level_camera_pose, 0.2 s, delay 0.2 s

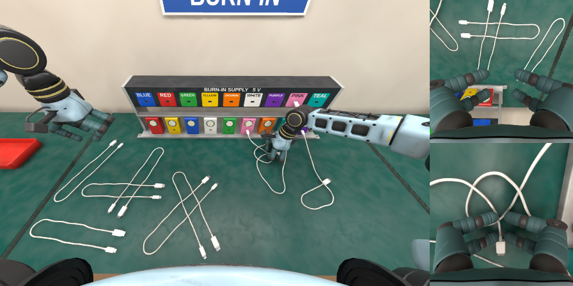R 244 523 371, -16 99 2, 9 -1 100, 7, tips 19 -12 109, 19 12 109, -19 12 109, -19 -12 109. L -344 306 277, 0 100 0, -100 0 0, 33, tips 19 25 110, 19 -25 110, -19 -25 110, -19 25 110. Base. Head 0 50. Camera 519, 0 77 64, 100 0 0
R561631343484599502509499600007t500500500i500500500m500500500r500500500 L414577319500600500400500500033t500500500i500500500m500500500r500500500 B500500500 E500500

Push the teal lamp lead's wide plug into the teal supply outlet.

R561631343484599502509500600000t500509499i500490499m500496500r500503501 L414577319500600500400500500034
